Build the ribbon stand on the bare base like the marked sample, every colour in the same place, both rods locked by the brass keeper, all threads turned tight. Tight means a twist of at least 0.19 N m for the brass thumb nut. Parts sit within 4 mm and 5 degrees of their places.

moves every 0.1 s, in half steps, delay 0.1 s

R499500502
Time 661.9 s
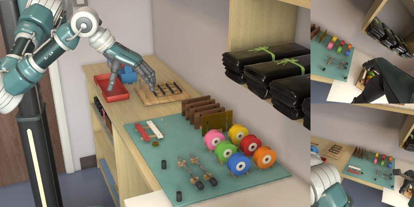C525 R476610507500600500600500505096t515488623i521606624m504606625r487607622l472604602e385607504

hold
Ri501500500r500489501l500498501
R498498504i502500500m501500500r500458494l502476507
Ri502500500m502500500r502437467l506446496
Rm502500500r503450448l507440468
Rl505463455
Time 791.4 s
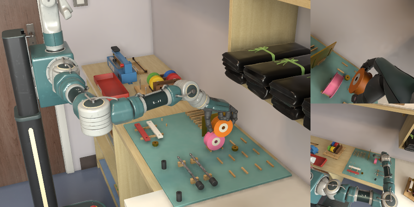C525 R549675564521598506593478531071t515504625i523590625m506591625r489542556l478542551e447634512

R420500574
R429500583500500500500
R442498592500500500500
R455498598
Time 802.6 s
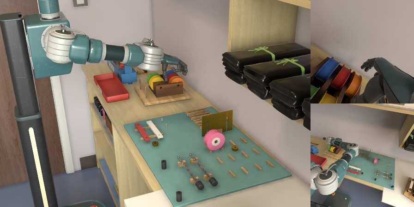C525 R517681706520598506594479525082t515498624i524595625m506595625r490540566l478539560e487624616

R522496399e524488404
R521498396500498500500e517490401
R518500397e510492397
R520498398e502490398
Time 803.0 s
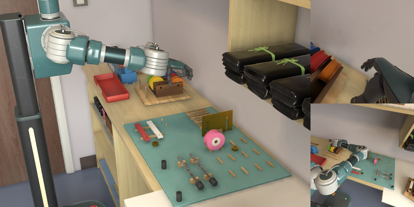C525 R522680687520598506594479526082t515498624i524595625m506596625r490540566l478539560e492622595

R520498398498498499500e496486397
R520500398e490486401
R520500398499498502500e483486402
R520498398499498502500e476486402
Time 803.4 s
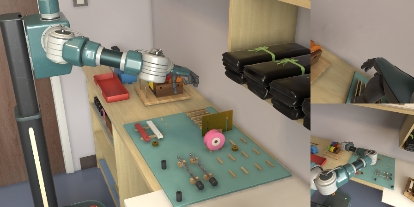C525 R527680661521598506594478528082t515498624i524595625m506596625r490540566l478539560e491620573

R520498398e470484404
R520500398e465486410
R520500398500498500500e459482412
R520500398e455480417
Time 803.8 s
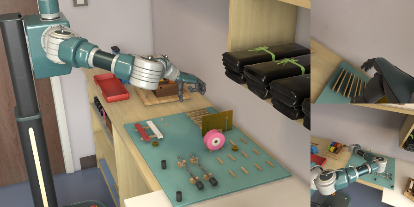C525 R532680639520598506593479529082t515498624i524595625m506596625r490540566l478539560e485616552

R520498398500498500500e451482424
R519498400e449484429
R519500400e448484435
R522498399498498499500e446482439
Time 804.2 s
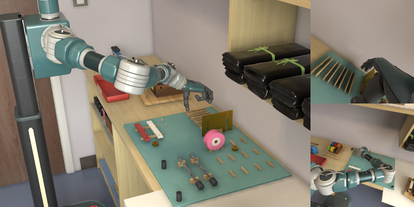C525 R537680619520598506593479530082t515498624i524595625m506596625r490540566l478539560e475612535

R523498397e447482446
R521498396500498500500e449484454
R520498398e451486459
R518502402e456490467
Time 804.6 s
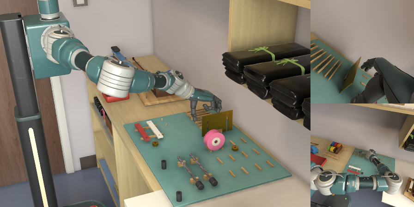C525 R542680593520598506593479531082t515498624i524595625m506596625r490540566l478539560e463608523

R517518414e471492478
R514534433500498500500
R508540462
R501536485
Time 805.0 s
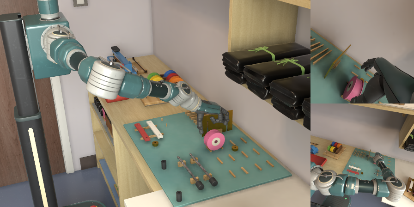C525 R546685576520598507592479532082t515498624i524595625m506596625r490540566l478539560e456607518

R496522498
hold
hold
hold
R498516504
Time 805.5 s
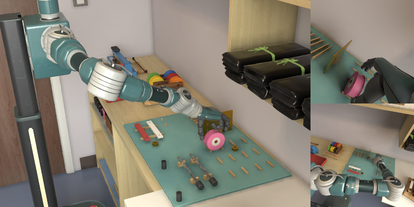C525 R546689575520598507592479532082t515498624i524595625m506596625r490540566l478539560e457608518

R500532504498500499500
R500536504
R499528502
R497514501
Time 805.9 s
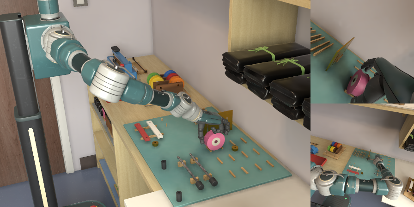C525 R547695575520598506592479533082t515498624i524595625m506596625r490540566l478539560e459611520

hold
hold
Rt500503500i500496500m500497500
Rt500505500i500494500m500495500
Rt500505500i500494500m500495500
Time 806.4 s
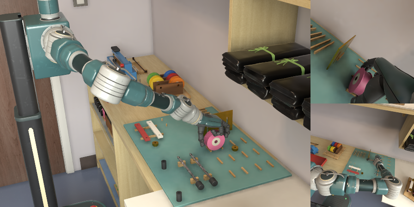C525 R547697575520598506592479533081t515499624i524594625m506595625r490540566l478539560e459612520

Rt500505500i500499500m500495500
Rt500505500m500499500
Rt500503501i500496501m500499500
Rt500507501i500493501m500496500r500500498l501501498
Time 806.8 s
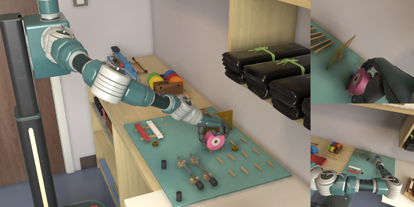C525 R547697575520598506592479533073t515503624i524592625m506591625r490540566l478539560e459612520

Rt500511500i500491500m500493499r500500497
Rl501500497
Rr500500497l501500497
Rt501511500m500495500r500500497
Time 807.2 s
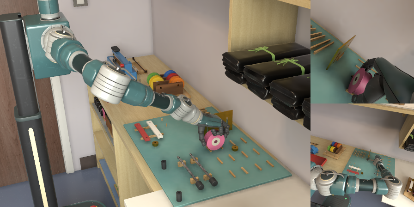C525 R547697575520598506592479533071t515504625i524590625m506590625r490540564l479539557e459612520

Rr500500497l500500498
Rr500500497l500500498
hold
Rr500501497l500501498
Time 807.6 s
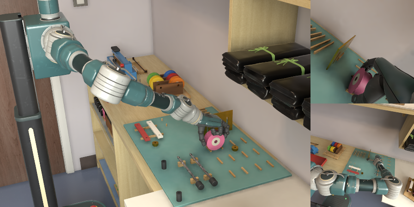C525 R547697575520598506592479533071t515504624i524590625m506590625r490540560l479540554e459612520

R496490503
R494470504
R480456512r500501498l500501498
R460454527501500498500
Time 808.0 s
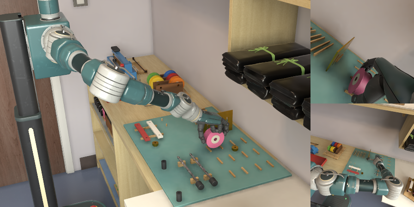C525 R546693576520598506592479532071t515504624i524589625m506590625r490541558l478541552e458610519

R439464541502502496500
R424478553501502494500r500502499
R414488559
R412490563502500496500
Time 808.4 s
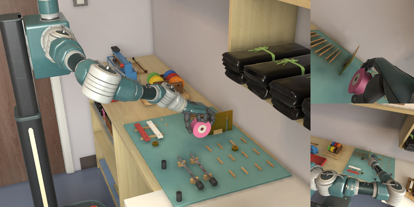C525 R532687585523597506592476531071t515504624i524589625m506590625r490542556l478541551e453609516

R415490567503502495500
R420490569501502494500
R427490577501500494500e530516520
R437490585503500495500e548522538
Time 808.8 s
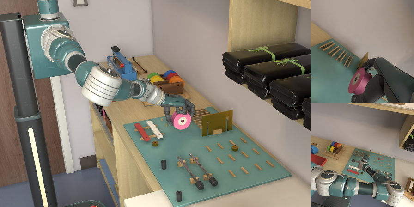C525 R515684599527596507591472530071t515504624i524589625m506590625r490543556l478541551e453611516

R448490593503502495500
R459492598500502496500
R469490601500502496500
R480488602501502494500
